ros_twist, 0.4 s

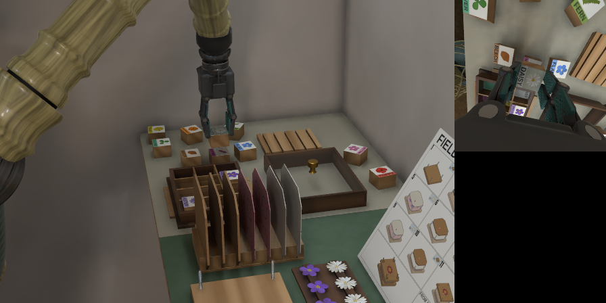R 777 -62 103, 0 0 -100, 81 -59 0, 44. Base. Camera -394 -1237 832, 64 63 -43, 69 -73 -4

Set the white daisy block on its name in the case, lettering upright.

twist: {linear: {x: -0.104, y: -0.154, z: -0.011}, angular: {x: 0.00, y: 0.00, z: 0.00}}
gripper: {position: 0.035}
cmd_vel: {linear: {x: 0.000, y: 0.000}, angular: {z: 0.000}}
